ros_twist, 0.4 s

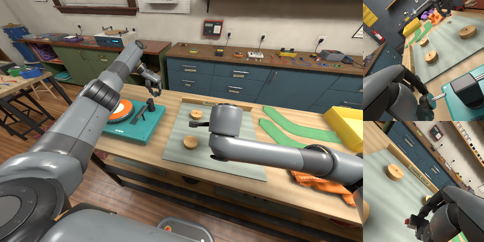R 477 -65 120, 7 -17 -98, 99 -9 9, 3, tips 15 32 123, 24 57 124, 6 44 64, -13 42 57. L 699 305 113, 0 -4 -100, -14 99 -4, 12, tips 17 -25 123, 25 -63 125, 6 -45 63, -14 -43 56. Base. Camera 129 18 514, 68 16 -72, 23 -97 0

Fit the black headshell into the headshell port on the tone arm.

right_twist: {linear: {x: -0.032, y: 0.247, z: -0.001}, angular: {x: -0.02, y: 0.00, z: 0.87}}
right_gripper: {position: 0.000}
right_thumb: {thumb_x: 0.004, thumb_y: 0.000, thumb_z: 0.000}
right_index: {index_x: 0.000, index_y: 0.000, index_z: 0.000}
right_middle: {middle_x: 0.000, middle_y: 0.002, middle_z: -0.002}
right_ring: {ring_x: -0.001, ring_y: 0.004, ring_z: -0.003}
left_twist: {linear: {x: 0.000, y: 0.000, z: 0.000}, angular: {x: 0.00, y: 0.00, z: 0.00}}
left_gripper: {position: 0.000}
left_thumb: {thumb_x: 0.000, thumb_y: 0.000, thumb_z: 0.000}
left_index: {index_x: 0.000, index_y: 0.000, index_z: 0.000}
left_middle: {middle_x: 0.000, middle_y: 0.000, middle_z: 0.000}
left_ring: {ring_x: 0.000, ring_y: 0.000, ring_z: 0.000}
cmd_vel: {linear: {x: 0.000, y: 0.000}, angular: {z: 0.000}}
